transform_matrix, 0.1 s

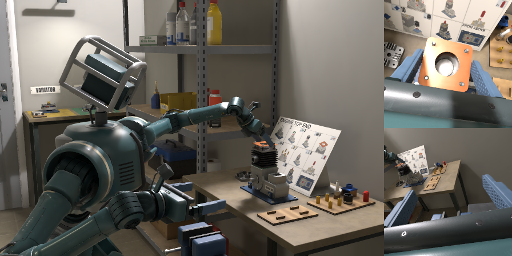R 402 -283 266, 63 77 -7, 77 -63 -9, 110. L 505 554 218, 53 41 -74, 61 -79 0, 79. Base. Camera 583 -1253 612, -20 96 -18, 98 21 -1
right matrix: 0.116 0.767 0.631 0.402 -0.005 -0.635 0.773 -0.283 0.993 -0.093 -0.070 0.266; gripper: 0.110
left matrix: 0.591 0.609 0.530 0.505 0.449 -0.793 0.411 0.554 0.670 -0.004 -0.742 0.218; gripper: 0.079
base: 0.000 0.000 0.000

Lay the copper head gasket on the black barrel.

left matrix: 0.590 0.608 0.531 0.505 0.449 -0.794 0.411 0.554 0.671 -0.004 -0.741 0.213; gripper: 0.077
